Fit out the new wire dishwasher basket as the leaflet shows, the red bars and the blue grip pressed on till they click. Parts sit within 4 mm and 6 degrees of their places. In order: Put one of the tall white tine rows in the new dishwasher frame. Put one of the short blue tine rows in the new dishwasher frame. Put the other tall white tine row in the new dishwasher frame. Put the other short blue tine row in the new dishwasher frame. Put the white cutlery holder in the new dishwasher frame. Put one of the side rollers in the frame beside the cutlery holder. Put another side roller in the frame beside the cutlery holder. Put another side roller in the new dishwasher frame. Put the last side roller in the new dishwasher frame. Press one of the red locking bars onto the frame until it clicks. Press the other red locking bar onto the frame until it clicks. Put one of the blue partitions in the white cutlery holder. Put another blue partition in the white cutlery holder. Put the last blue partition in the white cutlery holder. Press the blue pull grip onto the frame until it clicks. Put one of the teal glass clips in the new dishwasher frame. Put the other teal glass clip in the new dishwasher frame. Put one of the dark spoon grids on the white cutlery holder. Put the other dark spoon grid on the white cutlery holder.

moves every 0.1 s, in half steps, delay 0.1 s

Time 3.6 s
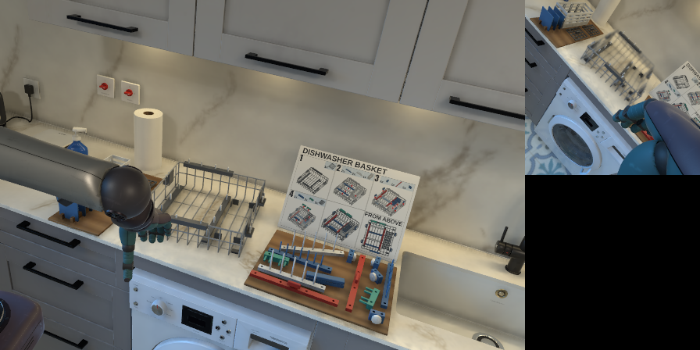C528 R458643419500600500506500600096t515488623i521606624m504606625r487607622l472604602e377565383

hold
B501498499
B505492497
B510484493
B514475490
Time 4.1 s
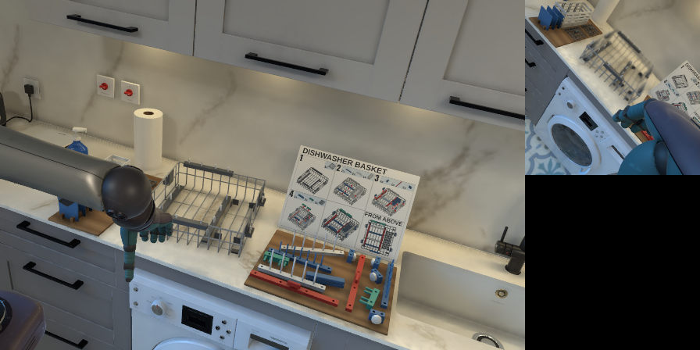C528 R460642420500600500507500600096t515488623i521606624m504606625r487607622l472604602e380565385

B518467487
B523460484
B527454481
B529448479
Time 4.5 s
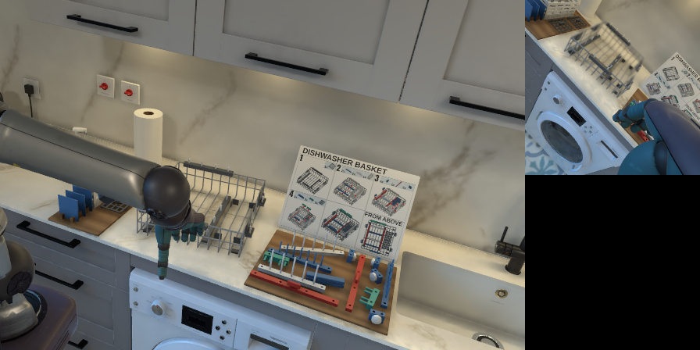C528 R479643424500600500512500599096t515488623i521606624m504606625r487607622l472604602e396564393

B531444477
B533440475
B535438474
B535437474
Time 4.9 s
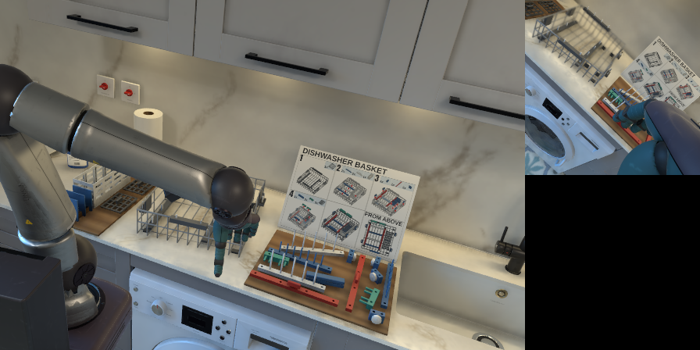C528 R507643429500600500519500598096t515488623i521606624m504606625r487607622l472604602e422565403

B535437474
B535438475
B534440476
B532443477
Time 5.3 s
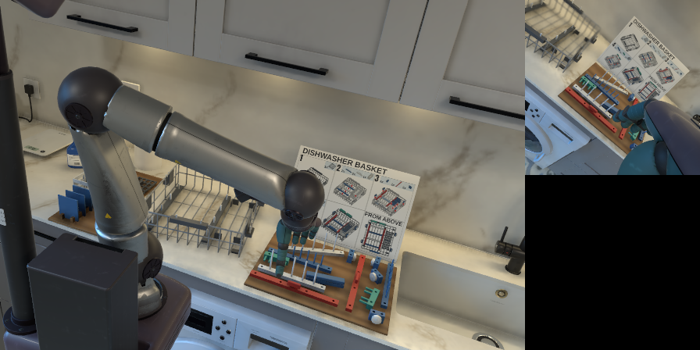C528 R537643433500600500526500597096t515488623i521606624m504606625r487607622l472604602e450565413

B529448478
B526454481
B523460483
B519467486
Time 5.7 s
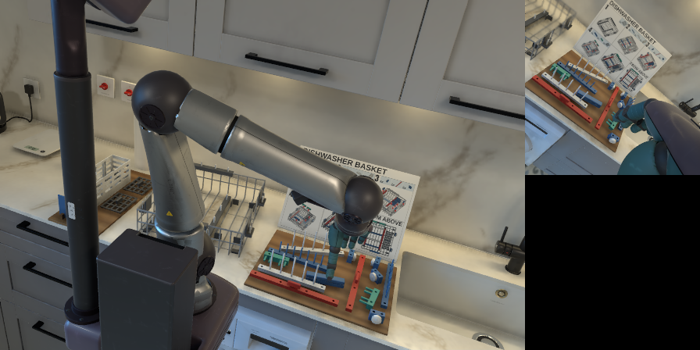C528 R562643434500600500532500595096t515488623i521606624m504606625r487607622l472604602e472564419

B515474489
B510482493
B505491497
hold
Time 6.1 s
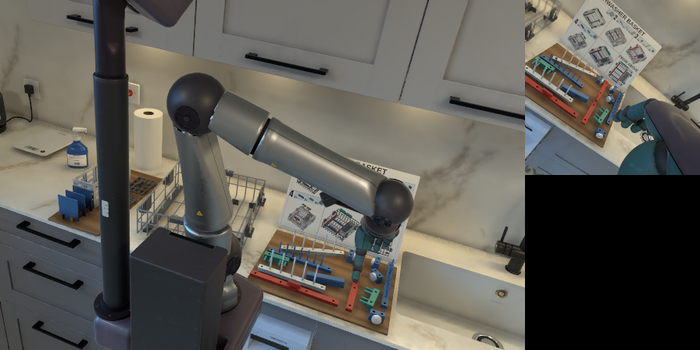C528 R570643434500600500533500594096t515488623i521606624m504606625r487607622l472604602e481565421

hold
hold
hold
hold
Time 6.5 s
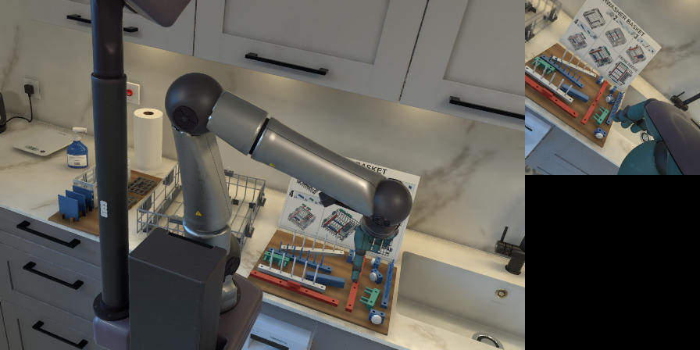C528 R569643433500600500533500594096t515488623i521606624m504606625r487607622l472604602e481565421

hold
hold
R503498517498494499500t500506501i500494501m500493500r500493500l500495503e503498510
R506496536498486496500t500512501i500488501m500488500r500488500l500491505e507496515
R509496559495478494500t500513501i500486501m500488500r500488500l500491504e511496516
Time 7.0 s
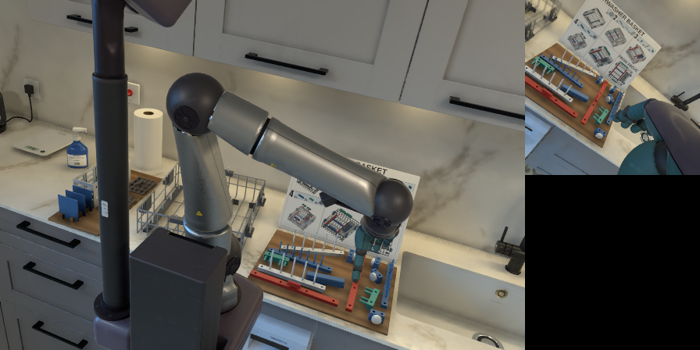C528 R569643434500600500532500595095t515492624i521601625m504602625r488602622l472602604e482564422

R510494574493472492500t500512500i500489500m500488500r500488500l501490504e512496511
R510494587493468490500t500512500i500489500m500488500r500488500l501492503
R510492594493464490500t500512500i500489500m500488500r500488500l500483502
R511492600493462490500t500512500i500489500m500488500r500488500l500487501
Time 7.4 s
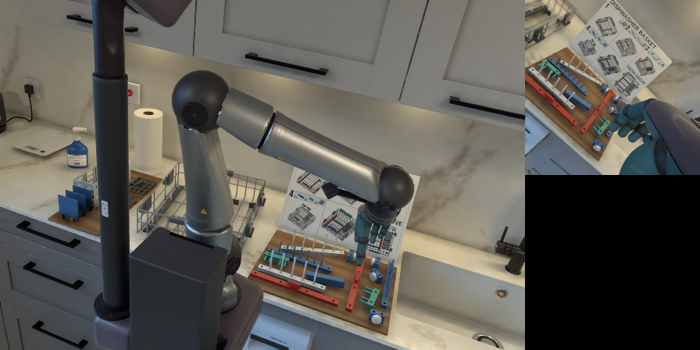C528 R571642446505600496517503598062t515508624i521585626m504586625r488586622l473589609e484564423

R512492601491460488500t500511500i500488500m500488500r500488500l500491499
R513492604491460488500t500509500i500488500m500488500r500488500l500492499
R514492602491460488500t500509500i500494500m500495500r500495500l500496500
R511492603491462488500t500503500i500495500m500495500r500495500l500495500
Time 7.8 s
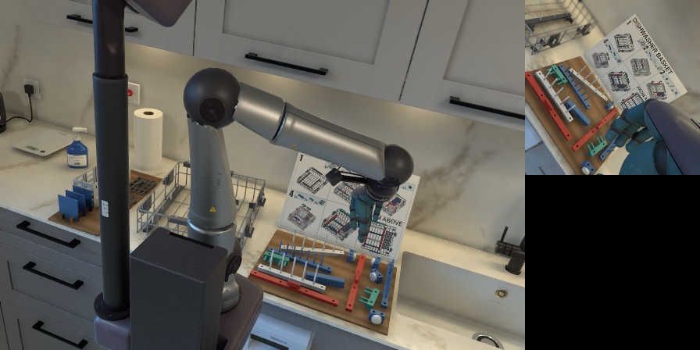C528 R573640463513599493495508600034t515521625i521570626m504571625r488571622l472573609e489563429

R512492601490462490500t500503500l500497500
R511492603490462490500t500502499i500497499m500498499
R511492603487462491500t501512497i500493498m500497499
R512492601486462492500t500503500i500498500m500499500
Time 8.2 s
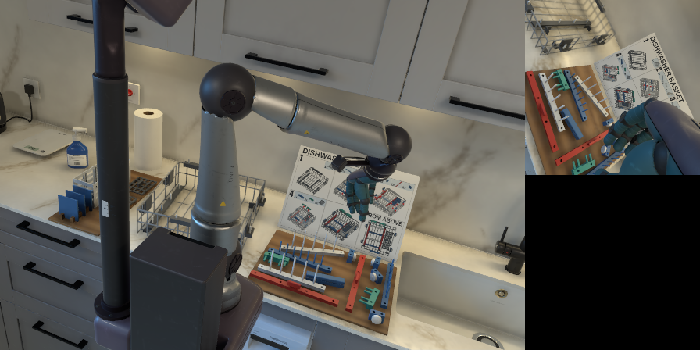C528 R576639481521597490472516595023t515528623i521565625m504567625r488567622l472570609e495563438

R512492601486462492500t500507499i500497500m500498500
R512492601486462492500t499496502i500504501m500501501
R511494600486462492500t500496501
R510494594486464492500m500501500
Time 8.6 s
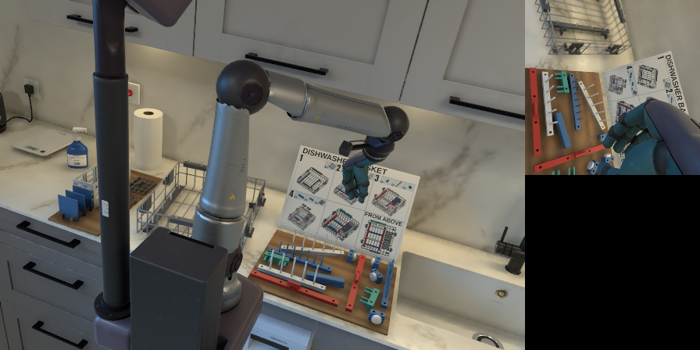C528 R578638496527596487456524586020t515530624i521565625m504566625r488567622l472570609e501564450

R512494586486468492500t500498500
R508494573489472492500
R508494560492478494500
R504496538495484496500
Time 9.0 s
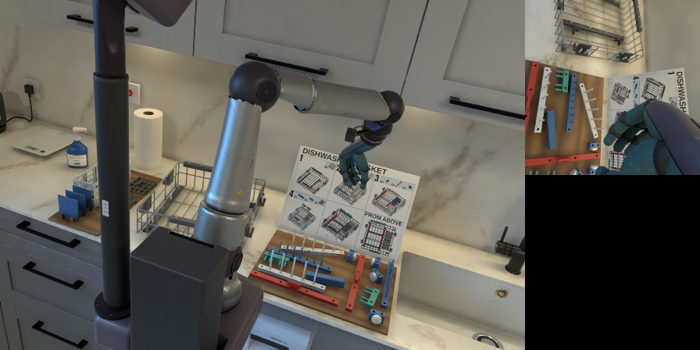C528 R580637510533593485442532575025t515527624i521567625m504567625r488567622l472570609e505567460

hold
hold
hold
hold
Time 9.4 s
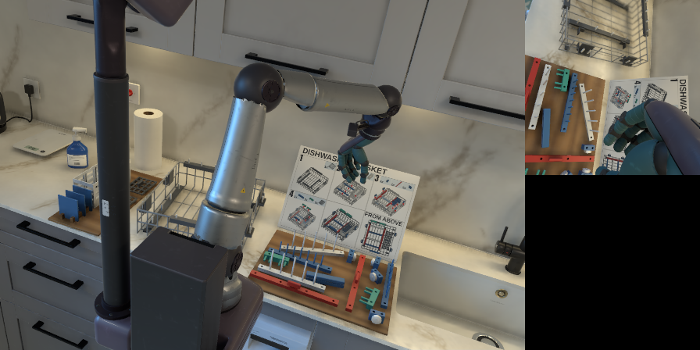C528 R581636514535593486439534571025t515527624i521567625m504567625r488567622l472570609e506568462

hold
hold
R498498496
hold
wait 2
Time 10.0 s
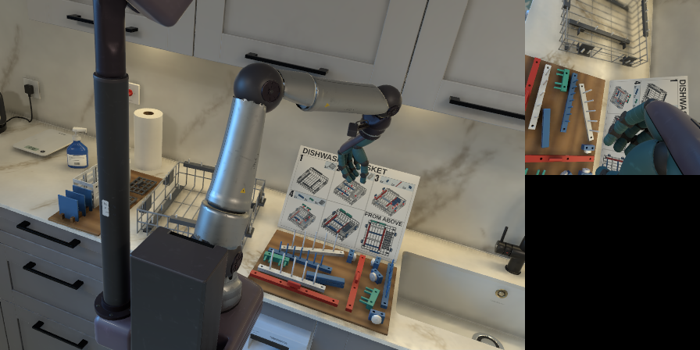C528 R581636513535593486439534571025t515527624i521567625m504567625r488567622l472570609e506568462

R500498497
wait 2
R500504497
R500516497e498518503
R500536497e498536503
R500552497e498552503
R500558497e499556502
